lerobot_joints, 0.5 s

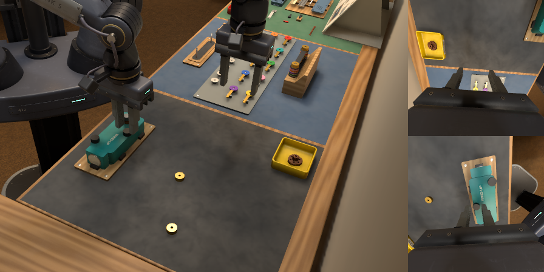R joints -37 53 10 78 -25 65 111, 430 126 68, 0 0 -100, -80 -60 0, 26. L joints 16 18 2 90 -22 69 -54, 450 373 132, 0 0 -100, -74 -67 0, 60. Torso joints 476. Base. Camera 1118 -32 643, -68 34 -65, 39 92 7
{"right_j1.pos": -36.9, "right_j2.pos": 53.5, "right_j3.pos": 10.4, "right_j4.pos": 78.4, "right_j5.pos": -25.1, "right_j6.pos": 65.1, "right_j7.pos": 111.3, "right_grip.pos": 24, "left_j1.pos": 15.8, "left_j2.pos": 17.7, "left_j3.pos": 2.3, "left_j4.pos": 90.0, "left_j5.pos": -21.8, "left_j6.pos": 68.6, "left_j7.pos": -54.4, "left_grip.pos": 54, "t1.pos": 475.6, "forward.pos": 0.0, "left.pos": 0.0, "turn_left.pos": 0.0}

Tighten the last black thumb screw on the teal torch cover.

{"right_j1.pos": -26.7, "right_j2.pos": 51.8, "right_j3.pos": 24.6, "right_j4.pos": 80.8, "right_j5.pos": -35.4, "right_j6.pos": 70.0, "right_j7.pos": 55.5, "right_grip.pos": 24, "left_j1.pos": 15.9, "left_j2.pos": 17.7, "left_j3.pos": 2.3, "left_j4.pos": 90.0, "left_j5.pos": -21.8, "left_j6.pos": 68.6, "left_j7.pos": -54.4, "left_grip.pos": 54, "t1.pos": 475.8, "forward.pos": 0.0, "left.pos": -0.1, "turn_left.pos": 0.0}
